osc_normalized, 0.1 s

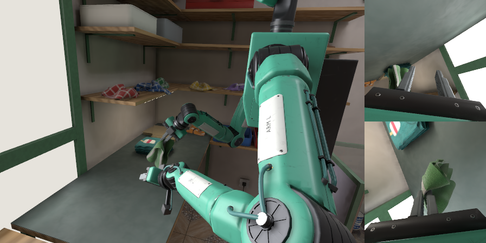R 497 -43 1012, 63 -13 -77, -76 13 -64, 7. L 439 235 966, 74 -47 -48, 67 55 50, 46. Base. Camera 141 830 1387, 28 -92 -28, -95 -30 5

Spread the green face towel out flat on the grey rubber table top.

[0.003, -0.001, 0.000, 0.000, 0.000, 0.000, 0.88, 0.000, 0.000, 0.000, 0.000, 0.000, 0.000, 0.17, 0.000, 0.000, 0.000]
